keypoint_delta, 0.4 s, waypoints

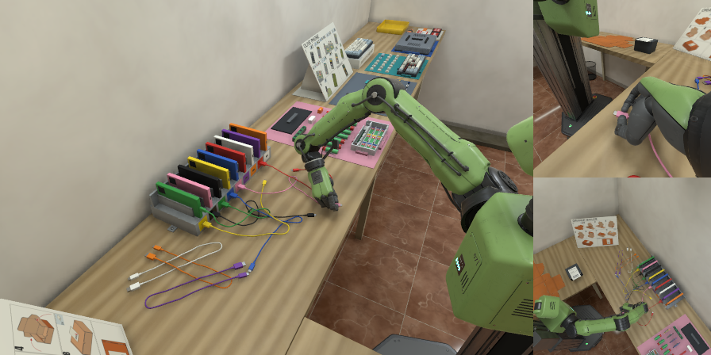R 207 766 793, 48 87 -13, -16 -5 -99, 1, tips 18 36 106, 18 59 108, 6 45 62, -10 43 55. Base. Camera 789, -2 63 78, 100 2 0

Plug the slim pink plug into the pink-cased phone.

R501512502503497496504498505t501506497i502494497m500500500r500501500 B500500500
